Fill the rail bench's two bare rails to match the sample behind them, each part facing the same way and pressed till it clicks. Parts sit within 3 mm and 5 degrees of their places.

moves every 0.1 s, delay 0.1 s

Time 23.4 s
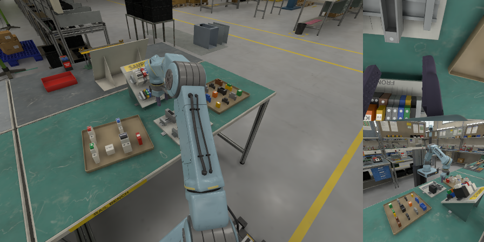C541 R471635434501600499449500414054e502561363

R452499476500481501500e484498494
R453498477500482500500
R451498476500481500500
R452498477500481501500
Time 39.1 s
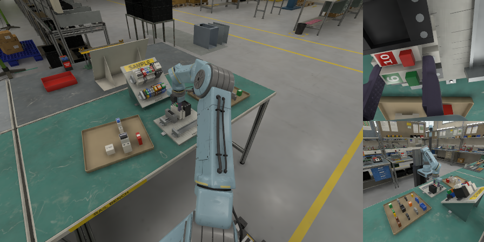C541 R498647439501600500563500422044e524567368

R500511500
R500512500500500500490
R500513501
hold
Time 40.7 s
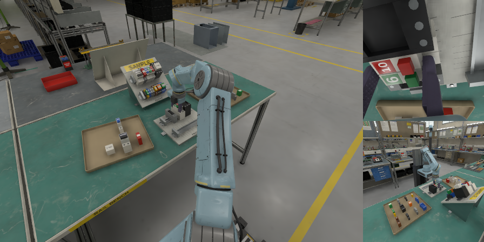C541 R498649440501600500563500422054e524568368

R501493499
R500485499
R496477498
R489472496
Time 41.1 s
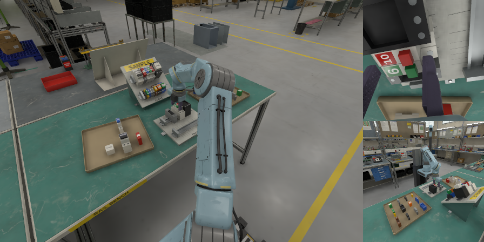C541 R498644439501600501563500422054e524566367

R474476490500501500500
R461484485499503500500
R452490482499504500500
R450494482500505500500
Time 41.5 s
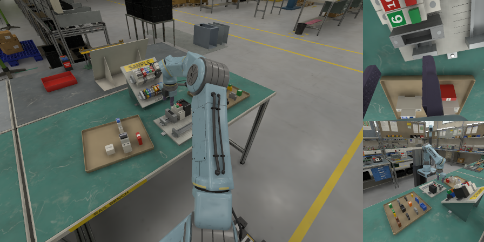C541 R486635434501600500560500420054e518561364

R449497481500506500500
R449498480500506500500e475498497
R449498480499505500500
R449499481499505500500
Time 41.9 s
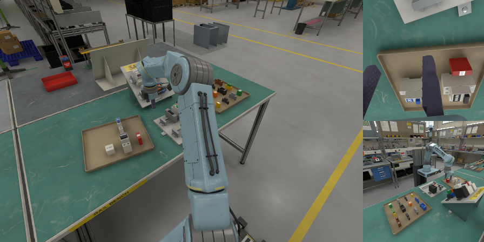C541 R463633426501600500553500416054e507558361

R448500481500506500500
R448501480500506501500
R451503481500505501500
R453506482500504500500
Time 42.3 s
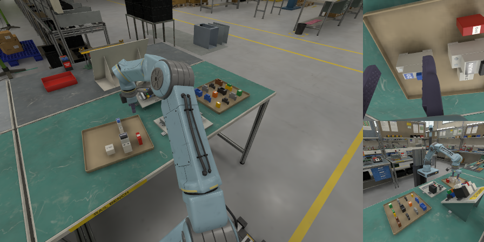C541 R441634418500600500546500411054e494560360

R460511485
R469515488500501500500
R484516494
R495513498
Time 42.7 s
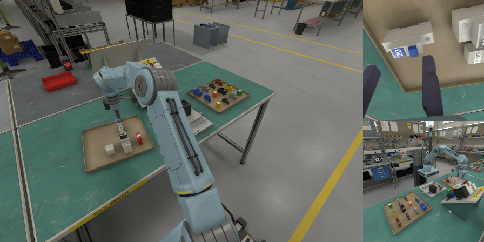C541 R425639412501600499543499410054e482564359

R500507500
hold
R500500500
hold
R500501500
R500505500
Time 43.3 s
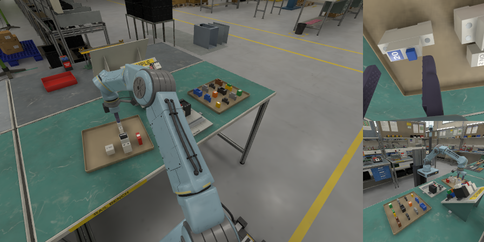C541 R425641412501600500543499410054e481565359

R501511501
R501519501501499500500
R500524500
R499517500500500500500
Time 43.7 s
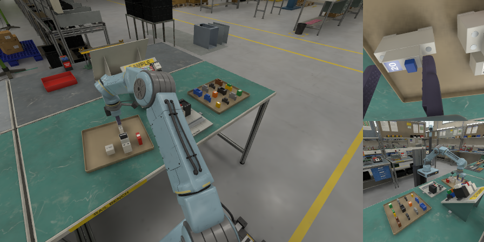C541 R425648412501600500544500410054e481567360

R499508501500500500482
R500502502
R500501501
hold
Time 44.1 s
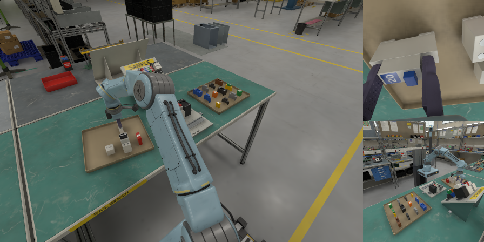C541 R425651412501600500544500410045e480569362

hold
hold
hold
R500494500
R501487501
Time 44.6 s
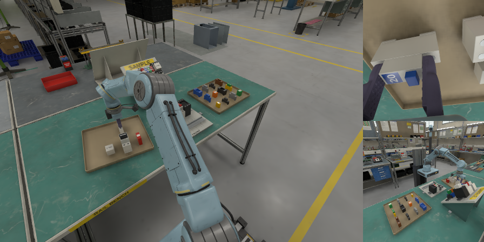C541 R425651412501600500544500410044e480569362

R510478503
R521475507500499500500
R534475511500498500500
R542480513500496500500e532486501
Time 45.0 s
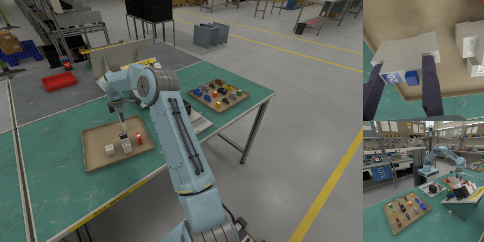C541 R431642415501600500545500411044e484565360

R546484515500495500500e534488502
R549486516499495500500
R547488515499495500500
R547489516500494500500
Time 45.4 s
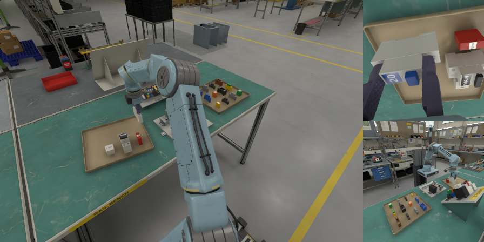C541 R451635421500600500551499414044e498559360

R548490516500494500500
R547492515500495500500
R548493516500495500500
R547494516500495500500
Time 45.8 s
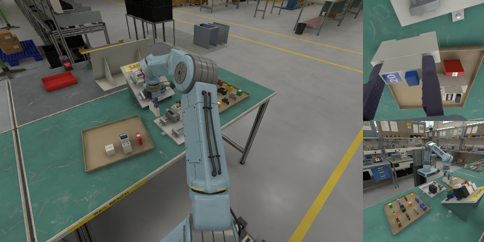C541 R472631427500600500558500419044e510557360

R542498516501496499500
R537502514
R527508511500499500500
R518512509
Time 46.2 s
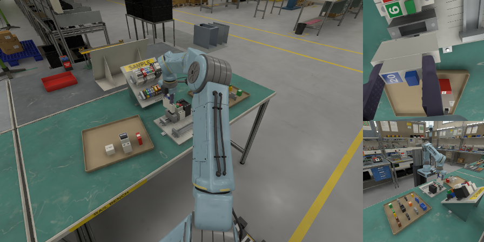C541 R490631434501600500562500422044e519557361

R510513507
R506509504
hold
R501501500
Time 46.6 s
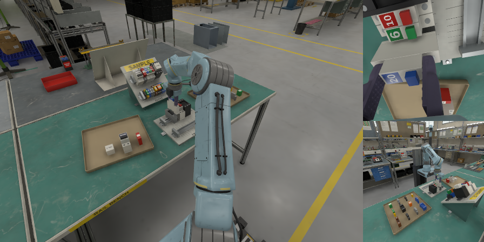C541 R494635436501600500563500422044e521561363

R500500500
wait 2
R501501501501500500500
R502502502
R502503501
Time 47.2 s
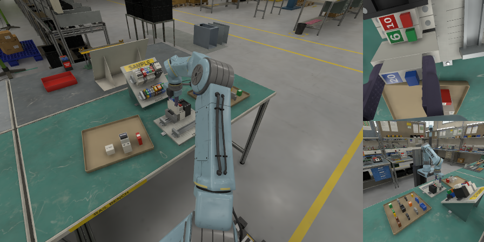C541 R494636436501600501563500422044e522561363

R501506500
R500510500
R500513500
R500515500
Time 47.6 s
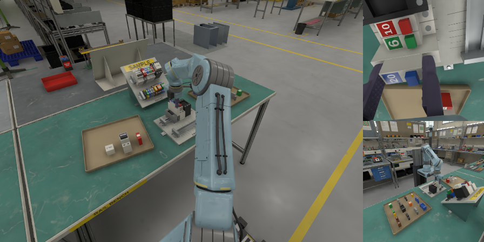C541 R494639437501600501562500422044e522562364

R500515500
R500516500
R500515500
R500511500
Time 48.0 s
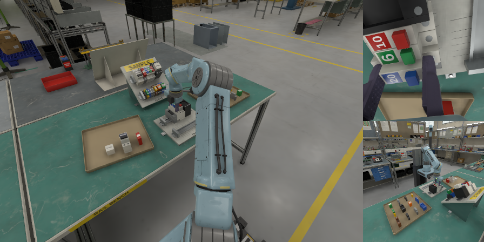C541 R494646437501600501563500422044e522564366

R500508500
R500509500501500500500
R500512500
R500513501
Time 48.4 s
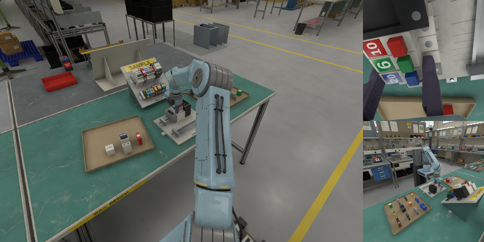C541 R494649437500600502563501422044e522565367

hold
hold
R500506500
R500502500499500499510
R500501500
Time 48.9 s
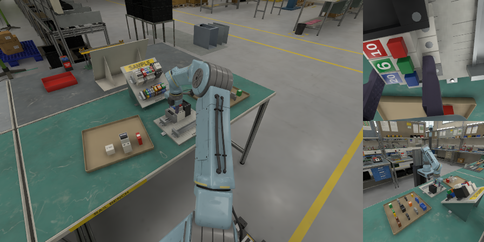C541 R494649437500600502563501422044e522565367

hold
hold
hold
R501500499
R501499499
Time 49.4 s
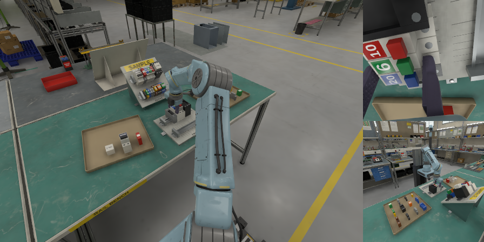C541 R495649437501600501563500422055e522565367

R501493499e505498498
R500486499
R498476497
R492471493
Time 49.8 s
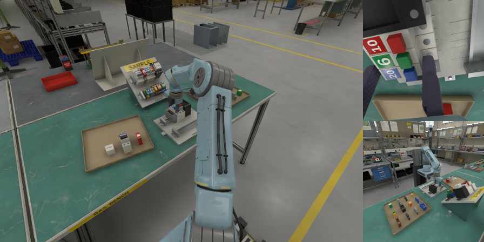C541 R495646436501600501562500422055e523564366

R481475483500501500500
R470484473500503500500
R463490467499504500500
R461493465499504500500
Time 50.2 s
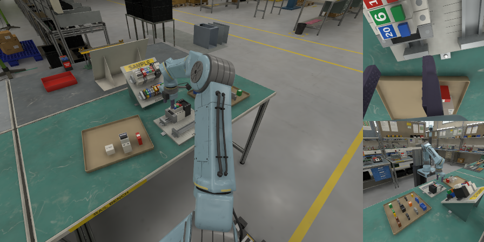C541 R487636429501600502561501421055e520556360

R461496464499505500500
R459498463500506500500
R460498464500506501500
R460499464499505501500
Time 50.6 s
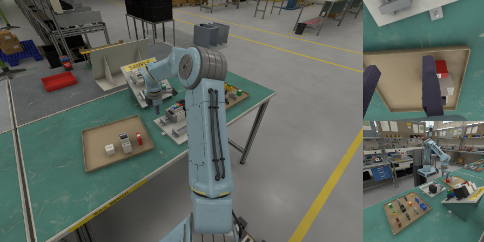C541 R470634414501600501555500416055e512549353

R461500465499505500500
R461501465500505500500
R461503464500504500500e481495490
R463506466499504500500
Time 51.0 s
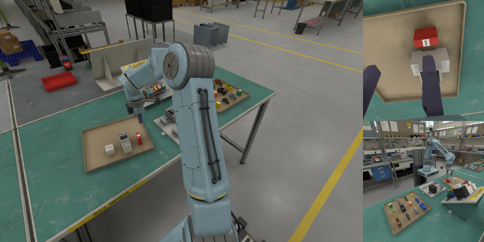C541 R453634398501600500548500412055e503544346

R470511473
R477514479500501501500
R488515488
R495513496
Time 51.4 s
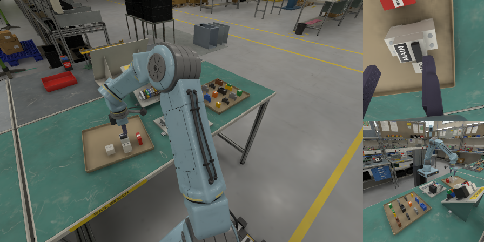C541 R439638386500600500544500410055e495545345

R500508500
hold
hold
R500500500
